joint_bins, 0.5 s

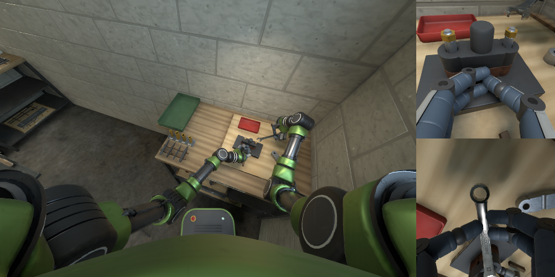R joints 27 18 93 26 -80 139, 579 -423 115, 0 -2 -100, -96 -28 0, 3, tips 0 -11 128, 12 9 131, -12 9 131. L joints -40 12 71 70 -46 26, 522 -252 55, 66 -60 -44, -67 -74 0, 0, tips 0 5 144, 12 -3 146, -12 -3 144. Torso joints 717. Base. Head 0 58. Camera 99 0 849, 53 0 -85, 0 -100 0

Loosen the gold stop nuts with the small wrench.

129 126 127 127 133 129 0 128 128 128 128 128 128 128 128 128 128 128 128 128 128 128 1 128 128 128 128 128 128 128 128 128 128 128 128 128 128 128
